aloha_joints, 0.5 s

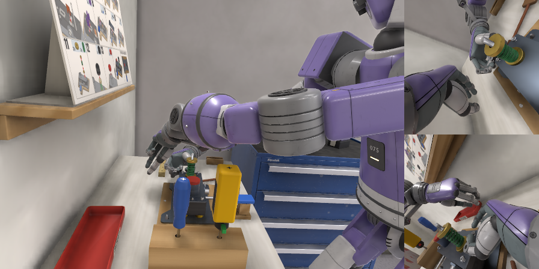R joints 44 50 -36 65 150 -60 -28, 483 -232 72, -17 96 -21, 99 17 0, 8, tips 18 30 107, 18 63 108, 6 43 74, -10 40 65. L joints 98 -4 -95 61 64 -35 -24, 581 -206 98, 50 1 -87, -3 100 0, 20, tips 15 -29 125, 24 -64 126, 6 -64 125, -10 -40 66. Torso joints 453. Base. Camera 552 501 403, -16 -95 -26, -99 14 9
[1.708, -0.067, -1.652, 1.060, 1.109, -0.607, -0.416, 0.20, 0.015, -0.029, 0.125, 0.024, -0.064, 0.126, 0.006, -0.064, 0.125, -0.010, -0.040, 0.066, 0.761, 0.871, -0.635, 1.127, 2.625, -1.043, -0.495, 0.08, 0.018, 0.030, 0.107, 0.018, 0.063, 0.108, 0.006, 0.043, 0.074, -0.010, 0.040, 0.065, 0.453, 0.000, 0.000, 0.000]

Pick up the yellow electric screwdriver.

[1.710, -0.066, -1.651, 1.063, 1.107, -0.609, -0.414, 0.20, 0.015, -0.030, 0.125, 0.024, -0.064, 0.126, 0.006, -0.064, 0.125, -0.010, -0.040, 0.067, 0.717, 0.880, -0.491, 1.173, 2.523, -1.080, -0.393, 0.08, 0.018, 0.030, 0.107, 0.018, 0.063, 0.108, 0.006, 0.043, 0.074, -0.010, 0.040, 0.066, 0.453, 0.000, 0.000, 0.000]
